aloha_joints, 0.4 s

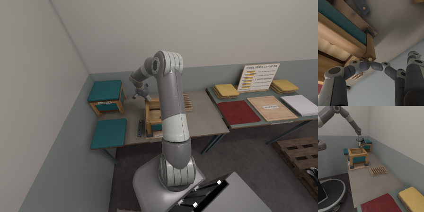R joints 27 43 25 94 -59 52 -5, 682 -159 248, 14 -25 -96, 96 26 7, 2, tips 0 -15 158, 30 107 171, 0 10 160, -30 94 176. Torso joints 863. Base. Head -32 49. Camera 7 115 969, 56 -34 -75, -52 -85 0
[0.470, 0.752, 0.441, 1.634, -1.031, 0.909, -0.088, 0.01, 0.000, -0.015, 0.158, 0.030, 0.107, 0.171, 0.000, 0.010, 0.160, -0.030, 0.094, 0.176, 0.863, 0.000, 0.000, 0.000, -0.550, 0.855]

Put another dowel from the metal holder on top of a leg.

[0.470, 0.759, 0.438, 1.629, -1.032, 0.906, -0.089, 0.00, 0.000, 0.002, 0.146, 0.030, 0.107, 0.171, 0.000, -0.016, 0.140, -0.030, 0.094, 0.176, 0.863, 0.000, 0.000, 0.000, -0.547, 0.855]
